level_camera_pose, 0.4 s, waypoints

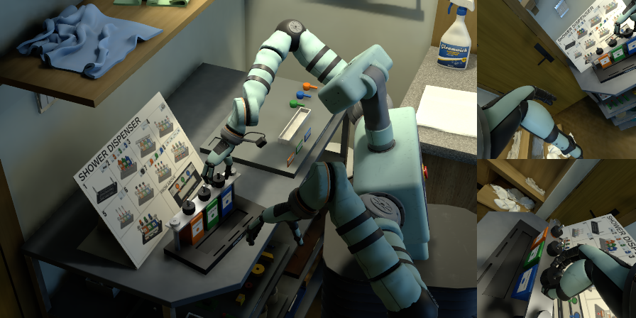R -78 1200 1457, 0 100 2, -84 1 -54, 31, tips 13 18 104, 20 62 105, 5 62 105. L 56 1015 1030, 0 100 0, 99 0 -15, 81, tips 13 10 103, 18 -89 104, 3 -90 105. Base. Camera 1329, -1 61 79, 100 2 0
R480800614500600502416501446031t500500500i500500500m500500500 L514754508500600500599500485081t500500500i500500500m500500500 B500500500

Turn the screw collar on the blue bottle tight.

R480800614500600500424500435012t501517496i499492499m500491498
